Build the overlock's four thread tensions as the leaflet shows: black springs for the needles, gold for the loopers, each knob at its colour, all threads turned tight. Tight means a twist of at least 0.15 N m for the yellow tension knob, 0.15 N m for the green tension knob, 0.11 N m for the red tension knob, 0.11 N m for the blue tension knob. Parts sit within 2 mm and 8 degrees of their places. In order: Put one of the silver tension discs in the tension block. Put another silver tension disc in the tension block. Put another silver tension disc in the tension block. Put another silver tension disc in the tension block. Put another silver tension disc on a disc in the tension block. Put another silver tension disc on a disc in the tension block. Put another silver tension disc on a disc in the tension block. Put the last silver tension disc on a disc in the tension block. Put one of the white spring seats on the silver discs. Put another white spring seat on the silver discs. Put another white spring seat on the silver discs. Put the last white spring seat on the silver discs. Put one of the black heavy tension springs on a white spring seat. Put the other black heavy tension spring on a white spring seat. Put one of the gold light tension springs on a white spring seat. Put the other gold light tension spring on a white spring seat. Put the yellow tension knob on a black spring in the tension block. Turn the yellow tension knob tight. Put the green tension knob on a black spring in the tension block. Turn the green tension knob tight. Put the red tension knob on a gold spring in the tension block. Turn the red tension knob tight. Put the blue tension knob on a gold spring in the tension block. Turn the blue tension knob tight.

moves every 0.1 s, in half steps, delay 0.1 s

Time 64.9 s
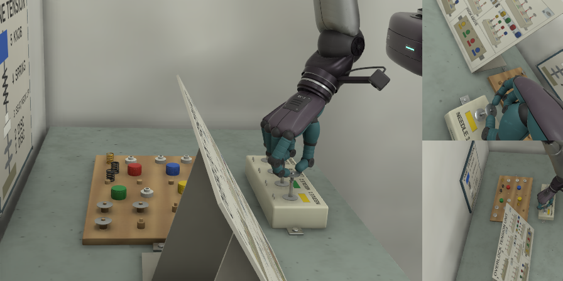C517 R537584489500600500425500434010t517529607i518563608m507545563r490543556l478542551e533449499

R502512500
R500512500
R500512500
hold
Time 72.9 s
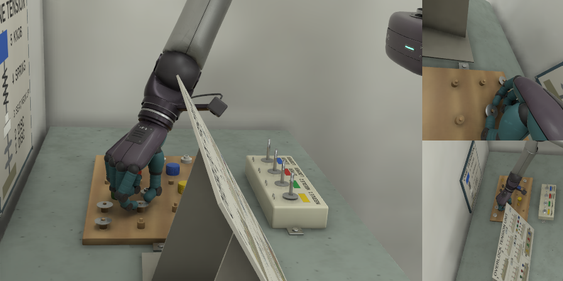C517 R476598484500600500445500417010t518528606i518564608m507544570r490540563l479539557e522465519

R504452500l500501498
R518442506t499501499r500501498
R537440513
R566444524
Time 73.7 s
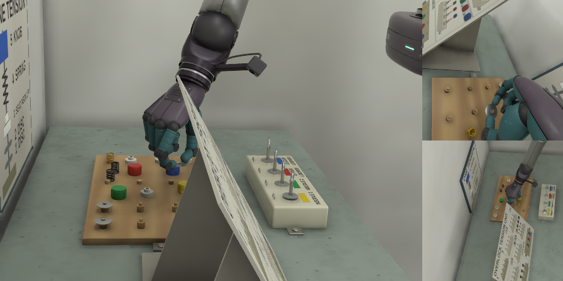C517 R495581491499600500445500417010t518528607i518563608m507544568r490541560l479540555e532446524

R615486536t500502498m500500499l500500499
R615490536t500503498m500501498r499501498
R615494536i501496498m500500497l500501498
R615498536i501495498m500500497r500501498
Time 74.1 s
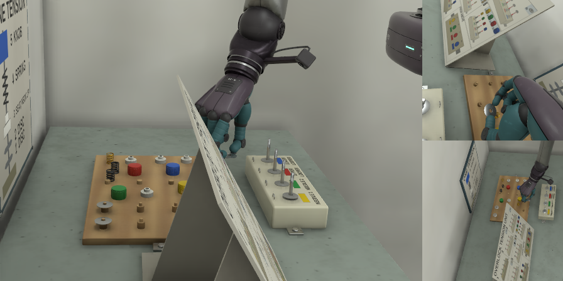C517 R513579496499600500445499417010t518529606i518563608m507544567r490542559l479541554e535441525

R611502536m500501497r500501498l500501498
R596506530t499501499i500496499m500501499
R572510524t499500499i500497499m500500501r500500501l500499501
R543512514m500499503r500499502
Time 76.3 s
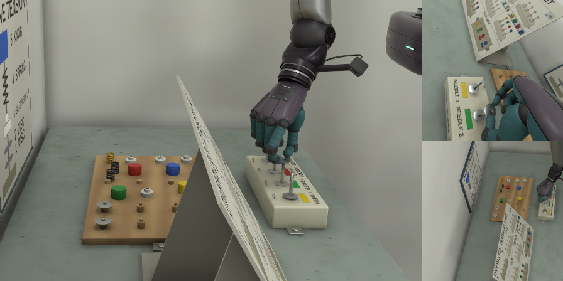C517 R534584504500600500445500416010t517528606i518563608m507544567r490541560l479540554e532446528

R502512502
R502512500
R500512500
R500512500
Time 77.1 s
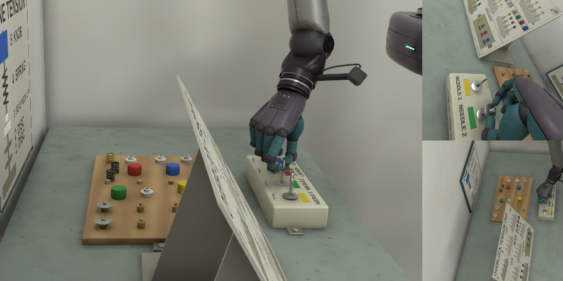C517 R534587504500600500445500416010t517528606i518563608m507544567r490541560l479540554e529450528

Ri501497498r500501499
R502502502t501502499i501496498m500501499l500500499
R502500500t501502499i501495498m500501498r500501498l500501499
R502500500m500501498r500501498l500501498
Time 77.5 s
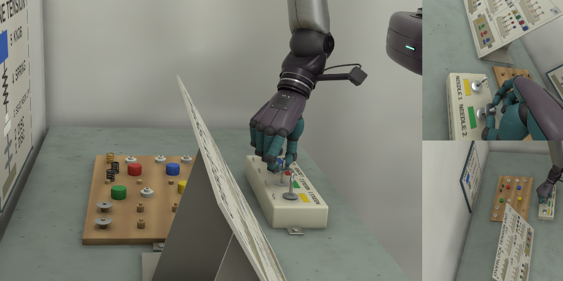C517 R534587504500600500445500417010t518529606i518563608m507544566r490542559l479540553e529450528

Rt500502499m500500498
Rr499500498
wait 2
R502502502
hold
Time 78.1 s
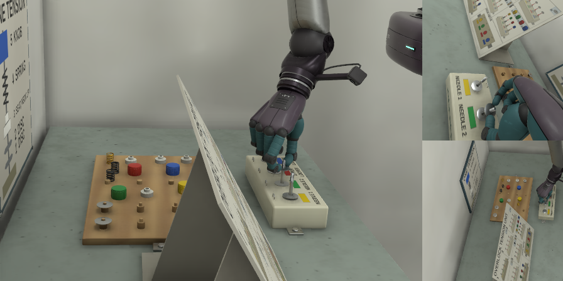C517 R534587504500600500445500417010t518529607i518563608m507545564r489542557l478541552e529450528

Rm500501499r500501499l500500499
R500502502
R500504502
R502504500
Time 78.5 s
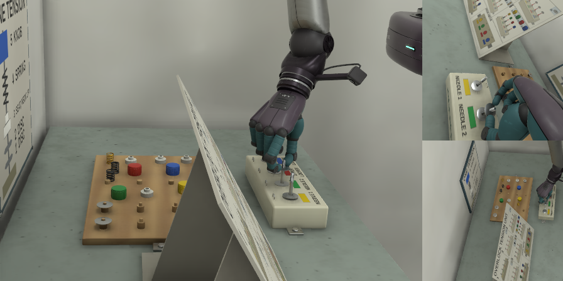C517 R534587504500600500445500417010t518529607i518563608m507545563r490543556l478541551e529450528

Rt499501499i500497499m500499500
R504500500t499500499i500498499m500499502r500499502l501500502
R504500502m500499503r500499503l501499503
Rm500499503r500499503
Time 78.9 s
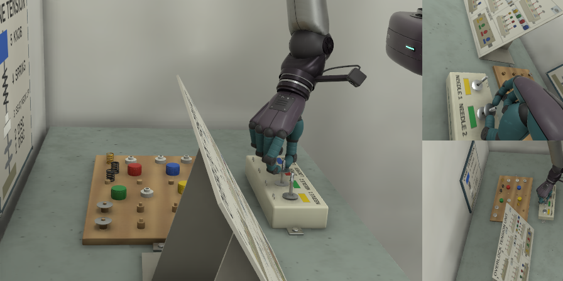C517 R534588504500600500445500416010t518528607i518563608m507544564r490542557l478541552e529451528

R502500504t500502499i501497499m500500502
R500500502m500500502r500500501l500500501
R500502500r500500501
R502506500i500496499
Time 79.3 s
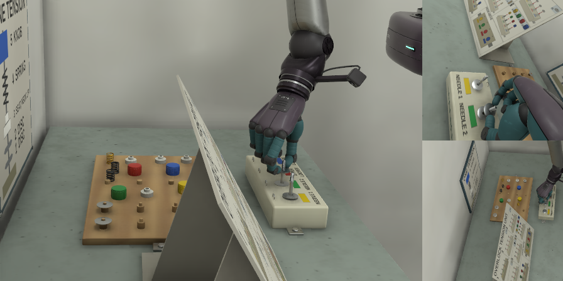C517 R534588504500600500445500417010t518529607i518563608m507544568r490542560l478540554e529451528

R502510500
R502512500
R502512500
R502512500
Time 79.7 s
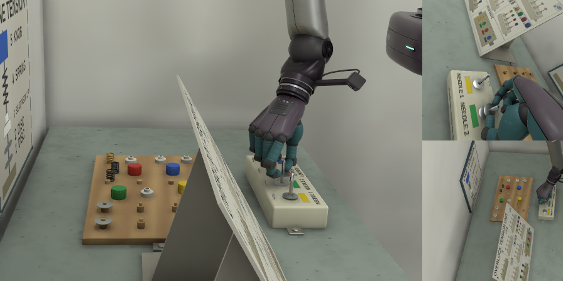C517 R534590504500600500445500417009t518529607i518563608m507544568r490542560l478540554e527453528

R502512502
R502512502
R502512502
R502512500
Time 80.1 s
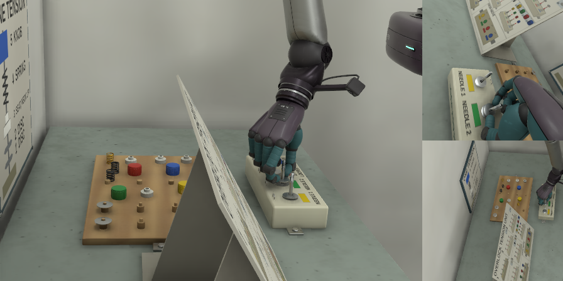C517 R534592504500600500445500417009t518529607i518563608m507544568r490542560l478540554e526455528

R502510500
hold
R502498500
hold
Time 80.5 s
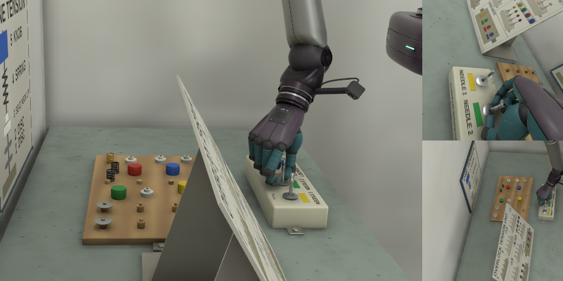C517 R534593504500600500445500417010t518529607i518563608m507544568r490542560l478540554e526457528

hold
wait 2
R502500502
Rt499501499i500497499m500500499
Rt500501500i500499500m500500499
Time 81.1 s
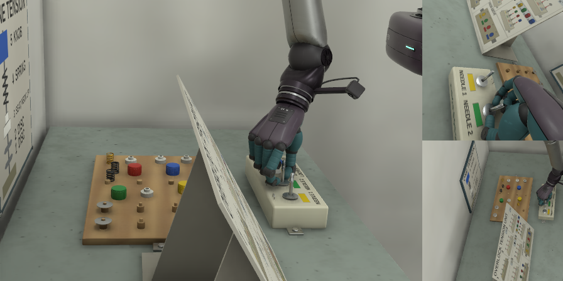C517 R534593504500600500445500417010t518529607i518563608m507544568r490542560l478540554e526457528

Rt500498500i500502500m500500501
Rt500496501i500504500m500500501
Rt499493500i499508500m500500501r500500501
Ri499508500m500500503r500499503l500500502
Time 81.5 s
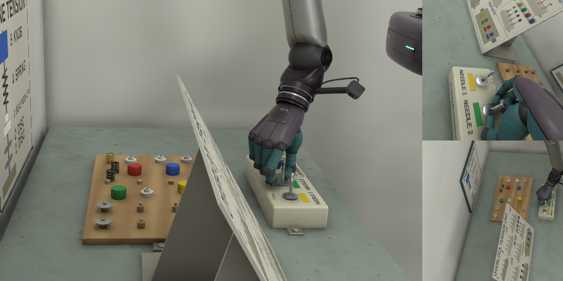C517 R534593504500600500445500417012t518527607i518565608m507544568r490542560l478540554e526457528

Rt499497499m500499504r500498503
Ri500502499m500500504r500498503
R502494500m500500503r500500502l500500502
R502482500r500500502
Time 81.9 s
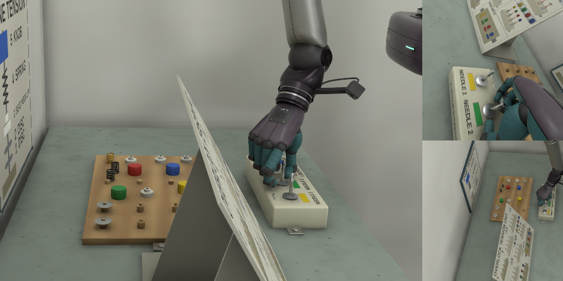C517 R534593504500600500445500417021t517521607i517572608m507544572r490540564l478540556e526457528

R502464500r500500502
R502444500l501500501
R494436497m500500501
R471446485
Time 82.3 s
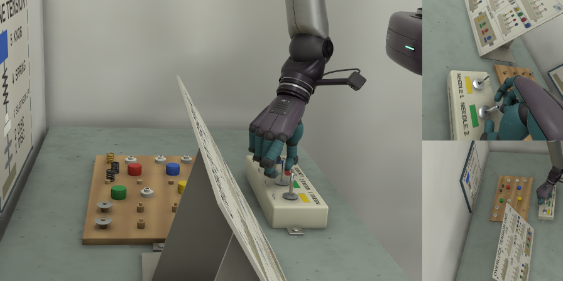C517 R534588504500600500445500417021t517521606i517572607m507544574r490540566l478540558e529451528

R442464471500498500500l500499501
R413482456500496500500
R398492449500496500500
R390498444500496500500
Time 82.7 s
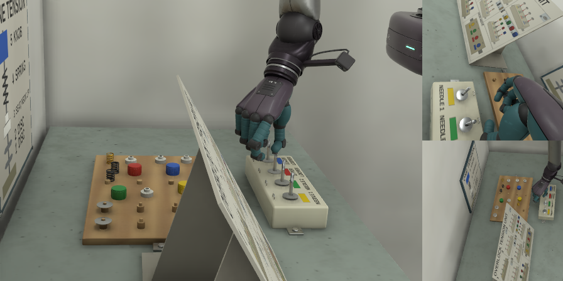C517 R523581498500600500446500416021t517521606i517572607m507544574r490540566l478539559e535441526

R388500444500496500500
R388502444
R388504446500496502500
R388508444e474538480
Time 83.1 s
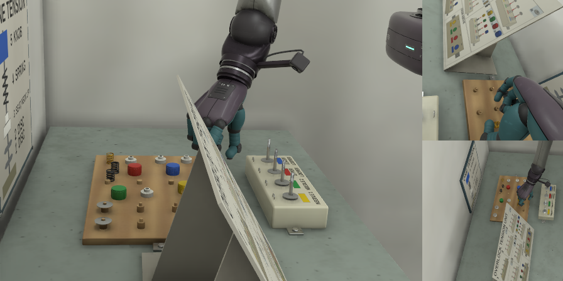C517 R503581488501600500448500415021t517521606i517572607m507544574r490540566l478539559e532445524

R388510444500496502500e471544465
R390514444
R390516444500496500500
R392522447
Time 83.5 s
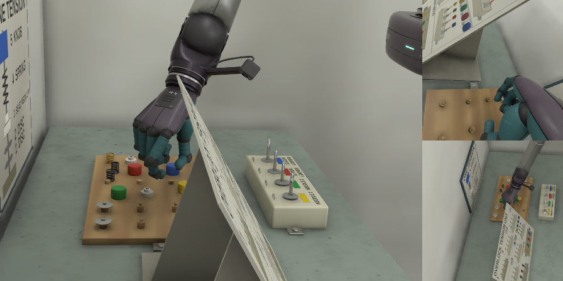C517 R483583477500600500450500413021t517521606i517572607m507544574r490540566l478539559e527453516

R398526449500496502500
R421532459
R446532473498498502500
R473526488
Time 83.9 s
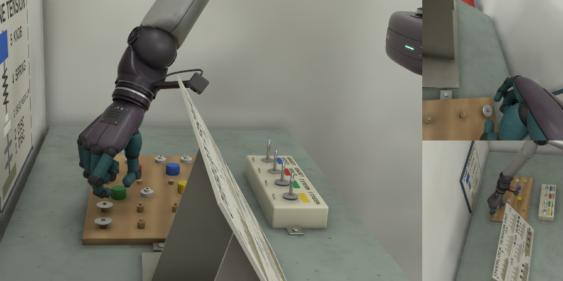C517 R466589468500600501452501412021t517521606i517572607m507544574r490540566l478539559e523465505

R490514497
hold
hold
hold
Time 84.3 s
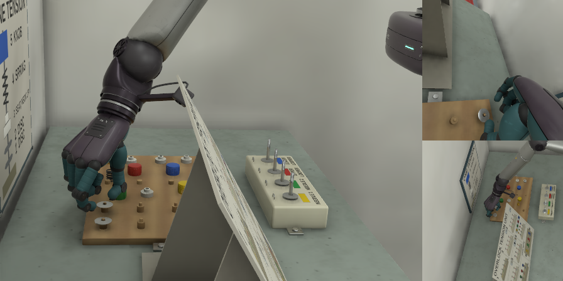C517 R463591467500600500453500412021t517521606i517572607m507544574r490540566l478539559e523467504

hold
hold
R502498504
hold
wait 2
